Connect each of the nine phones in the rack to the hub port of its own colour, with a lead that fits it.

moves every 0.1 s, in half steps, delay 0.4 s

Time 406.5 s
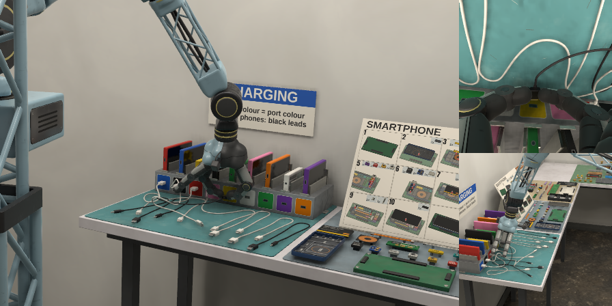C511 R505614671503597525405495532008t500483659i530626655m500514661r470626656e439458620

R506498507
R503498505502500500500
R501500504
R501502504
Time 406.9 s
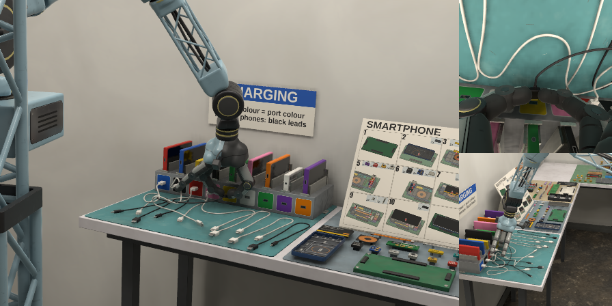C511 R506614673502597525405494532008t500483659i530626655m500514661r470626656e439459620

R501502504
R501500504
hold
R502498502498500500500
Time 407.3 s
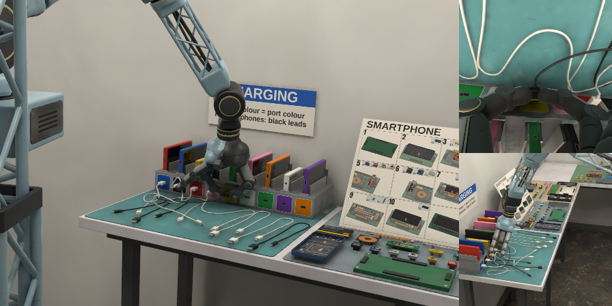C511 R506614674502597526405494532008t500483659i530626655m500514661r470626656e440459620

R503498504
hold
hold
hold
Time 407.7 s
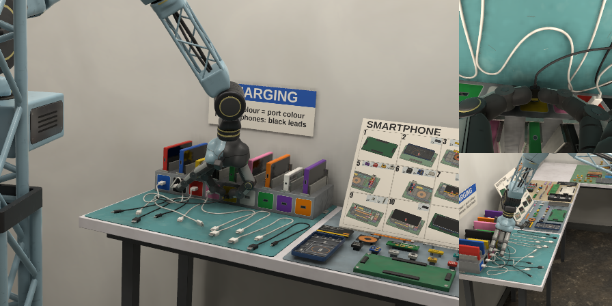C511 R506614675502597525405494532008t500483658i530626655m500514661r470626656e439460621

hold
hold
hold
hold
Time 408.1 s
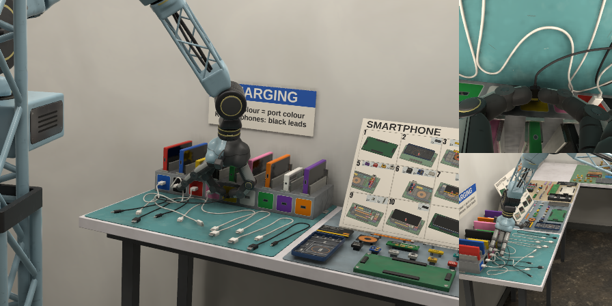C511 R507614675502597524405494532008t500483658i530626655m500514661r470626656e439460621

hold
hold
hold
hold
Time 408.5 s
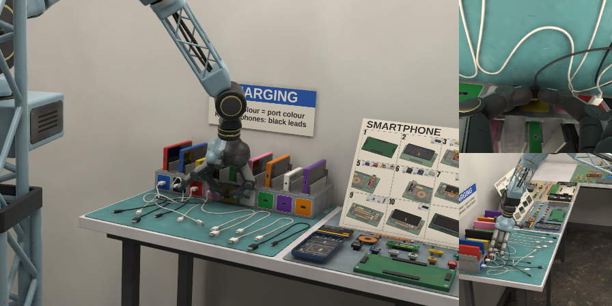C511 R507614675502597525405494532008t500483658i530626655m500514661r470626656e439460621

hold
hold
hold
hold
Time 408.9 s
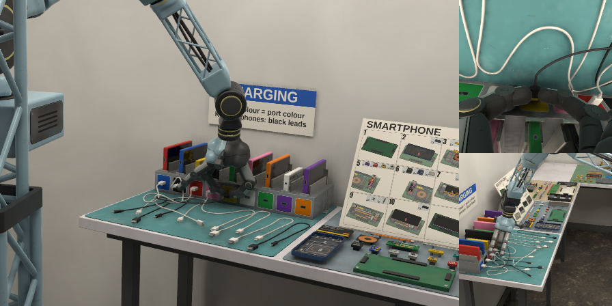C511 R507614675502597525405494532008t500483658i530626655m500514661r470626656e439460621

hold
hold
hold
hold
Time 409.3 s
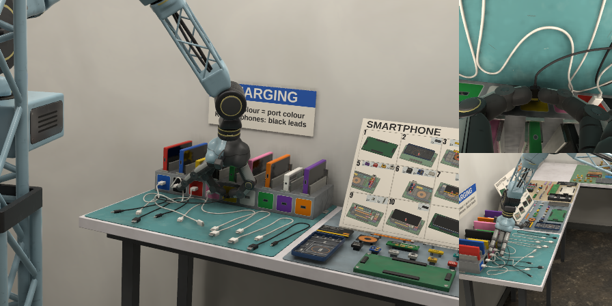C511 R507614675502597525405494532008t500483658i530626655m500514661r470626656e439460621

R500498502
R500496502
hold
R500496502
R501494504498500498500
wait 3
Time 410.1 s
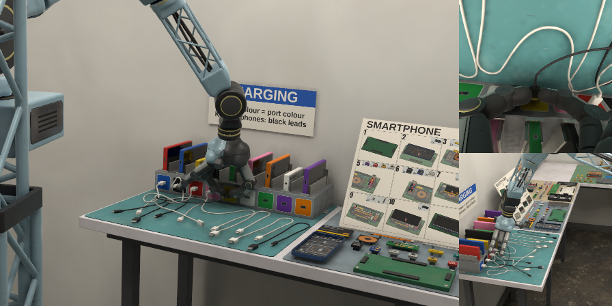C511 R507614675502597524405494532008t500483659i530626655m500514661r470626656e439460621

R502500502
hold
hold
hold
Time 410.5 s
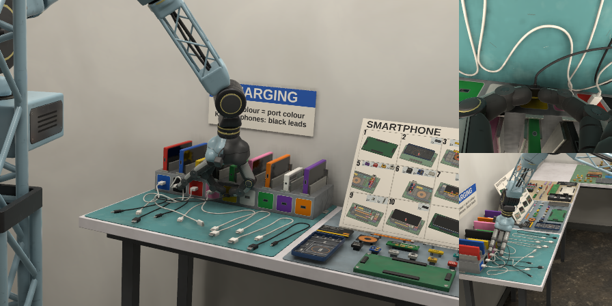C511 R507613675503597523405495532008t500483658i530626655m500514661r470626656e437460621

R500502502500502498500
R500500502497502496500
R500500502497500495500
R500502502496500493500r500501498
Rr500504495
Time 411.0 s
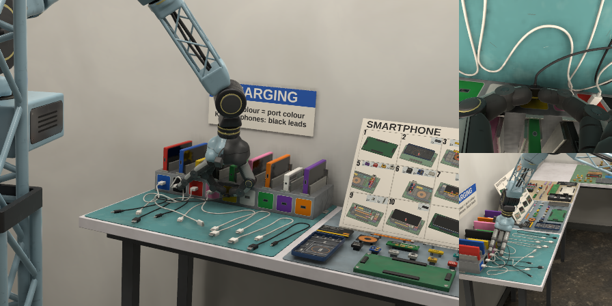C511 R507613675503597523405495532008t500483658i530626655m500514661r470626656e437460622

Rr500505494
hold
R501500504r500506493
hold
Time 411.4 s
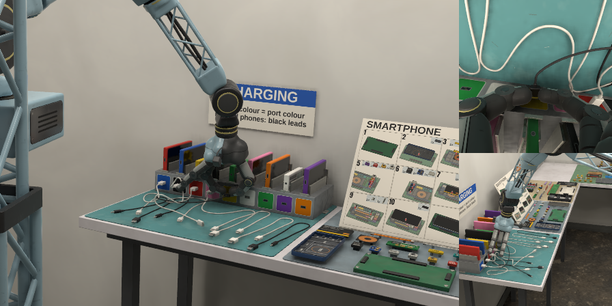C511 R507613675507597521405500532008t500483658i530626655m500514661r470625656e434461623

R501502504500500500500
hold
R503500504
hold
